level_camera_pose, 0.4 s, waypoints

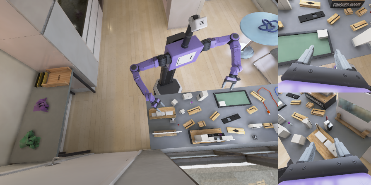R 121 1187 308, 59 72 -37, -53 0 -85, 63. L 830 1206 521, -18 75 -64, -96 0 27, 69. Base. Camera 1347, -9 92 38, 100 9 0
R530797327559572463447500415063 L707802380482575436404500527069 B500500500

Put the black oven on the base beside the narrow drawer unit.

R543797334533574442413500451063
